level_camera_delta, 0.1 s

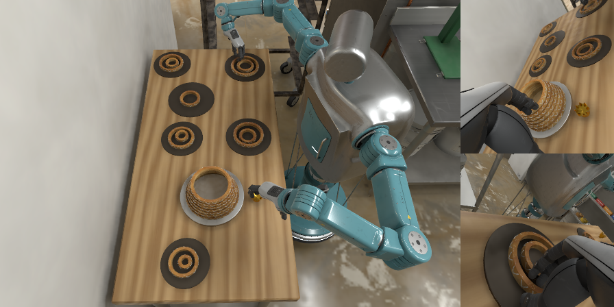R 43 1071 1260, 2 100 -2, 53 -3 -85, 23, tips 15 28 124, 21 66 126, 4 65 125. L 123 893 388, 0 100 0, 74 0 -68, 96, tips 15 10 124, 21 -102 126, 4 -104 126. Base. Camera 1976, 0 84 54, 100 -1 0

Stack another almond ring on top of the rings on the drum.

R501506499500500500499t499500500i500500500m500500500 L500500500t500500500i500498499m500501500 B500500500
